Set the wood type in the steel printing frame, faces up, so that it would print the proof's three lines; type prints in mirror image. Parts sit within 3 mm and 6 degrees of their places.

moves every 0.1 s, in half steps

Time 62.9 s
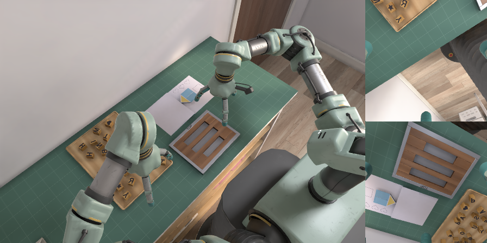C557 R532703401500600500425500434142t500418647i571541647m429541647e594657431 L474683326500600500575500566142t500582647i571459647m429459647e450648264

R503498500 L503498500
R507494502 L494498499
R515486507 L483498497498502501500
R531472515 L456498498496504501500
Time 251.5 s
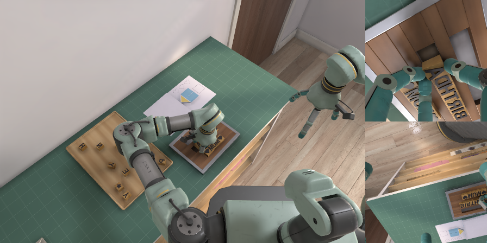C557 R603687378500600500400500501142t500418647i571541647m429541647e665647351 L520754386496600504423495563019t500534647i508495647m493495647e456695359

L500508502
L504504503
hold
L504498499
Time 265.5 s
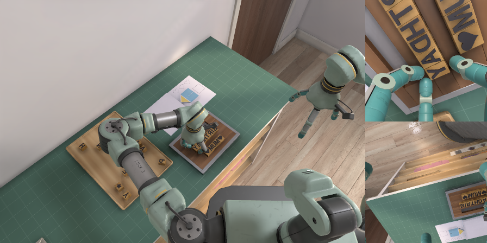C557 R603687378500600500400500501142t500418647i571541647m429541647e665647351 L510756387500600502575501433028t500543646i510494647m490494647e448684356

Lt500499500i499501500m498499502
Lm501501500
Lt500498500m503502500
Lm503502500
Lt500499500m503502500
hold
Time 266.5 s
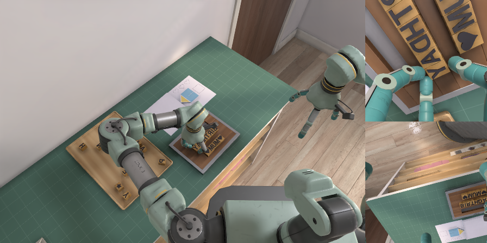C557 R603687378500600500400500501142t500418647i571541647m429541647e665647351 L510756387500600502574501433024t500541647i509495647m492496647e448684356

L500476498m497498500
L500464498t500499500m499499500
L498456498i501499500
L488456500500496500500
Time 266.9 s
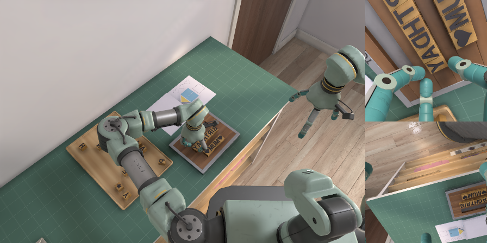C557 R603687378500600500400500501142t500418647i571541647m429541647e665647351 L510751387500600502574501433026t500540647i509495647m490494647e447681356

L473460503500488500500
L443470509500478500500
L415482515500466500500
L381490520500454500500
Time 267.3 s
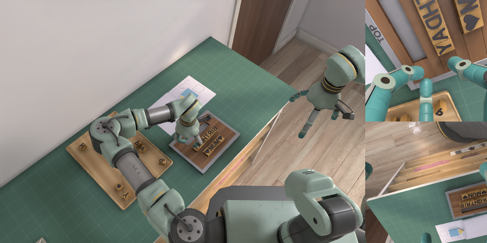C557 R603687378500600500400500501142t500418647i571541647m429541647e665647351 L502746389500600502581501442026t500540647i510494647m490494647e442678351

L358496523500446500500
L346496525500442500500
L341498526500440500500
L341498526500440500500
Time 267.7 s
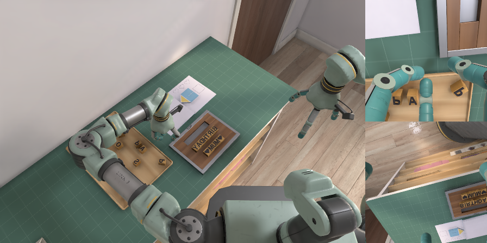C557 R603687378500600500400500501142t500418647i571541647m429541647e665647351 L476746393500600502596501472026t500540647i510494647m490494647e431678339

L341500526500440500500
L345502527498440500500
L352506526498442500500
L364510523500448500500
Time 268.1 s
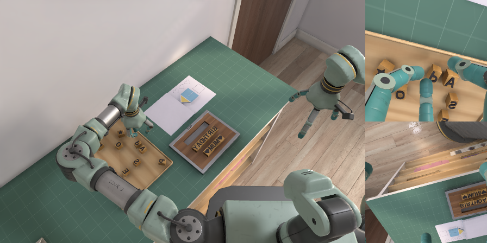C557 R603687378500600500400500501142t500418647i571541647m429541647e665647351 L449746398500600500600500508026t500540647i510494647m490494647e425678332

L384510519500456502500
L409510514500464502500
L435508509500474502500
L462506504502484502500
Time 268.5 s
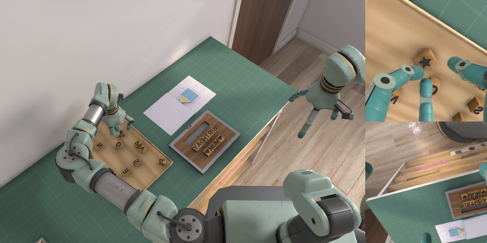C557 R603687378500600500400500501142t500418647i571541647m429541647e665647351 L431749401500600500595500531026t500540647i510494647m490494647e425679331

L481502502502492502500
hold
L500498498
hold
hold
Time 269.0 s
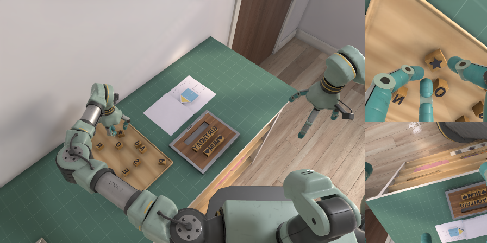C557 R603687378500600500400500501142t500418647i571541647m429541647e665647351 L429750401499600500594501534026t500540647i510494647m490494647e425680331

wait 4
L503494496
hold
hold
L502496498
hold
hold
L503508496
